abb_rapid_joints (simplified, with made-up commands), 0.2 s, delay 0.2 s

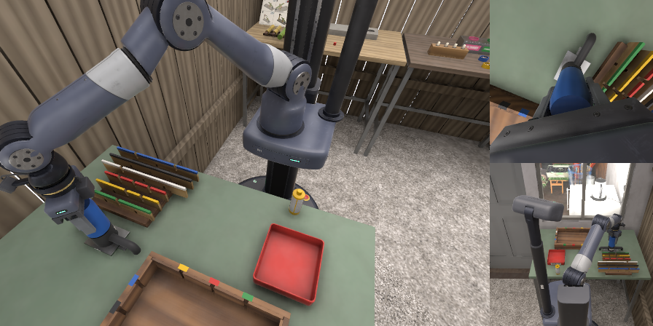R joints 30 62 49 0 69 -167, 589 -309 105, 0 0 -100, -69 -73 0, 55. Torso joints 539. Base. Camera 715 136 590, -64 -26 -72, -38 92 0
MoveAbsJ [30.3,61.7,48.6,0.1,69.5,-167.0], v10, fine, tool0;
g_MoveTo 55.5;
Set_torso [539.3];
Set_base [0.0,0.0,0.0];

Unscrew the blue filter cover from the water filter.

MoveAbsJ [30.3,61.5,48.2,0.1,70.2,-166.9], v10, fine, tool0;
g_MoveTo 67.5;
